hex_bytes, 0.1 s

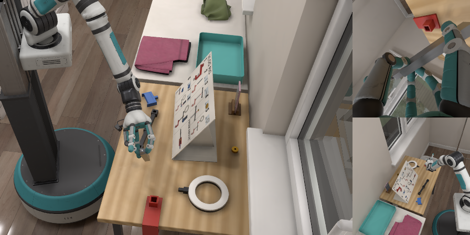R -72 1047 831, 26 50 -82, 96 -19 19, 16, tips 0 -17 145, 89 -29 145, 9 12 145, -9 12 145, -98 -32 141. Base. Camera 2045, 3 72 69, 100 -4 0

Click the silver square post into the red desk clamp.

7978408EA8936F07B3FE9800800800800800800800800800800800800800800800800800800
